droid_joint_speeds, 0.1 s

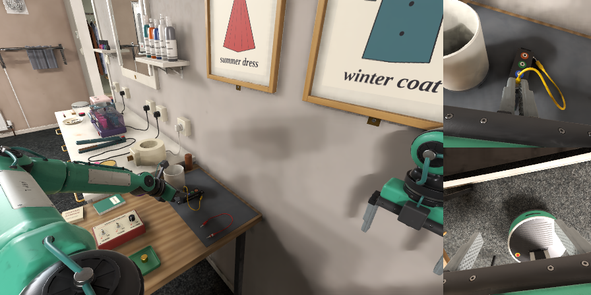R joints 111 3 -102 80 -68 84 -106, 569 98 267, 0 0 -100, 0 -100 0, 110. L joints 77 106 -111 93 126 -8 -38, 430 758 43, 75 11 -65, 14 -99 -1, 7. Torso joints 533. Camera 109 75 632, 55 70 -45, 79 -62 0

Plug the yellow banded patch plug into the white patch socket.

[0.00, -0.01, 0.00, -0.02, 0.00, 0.00, -0.01, 0.00, 0.12, -0.03, -0.13, -0.04, 0.05, 0.01, -0.07, 1.00, -0.001]
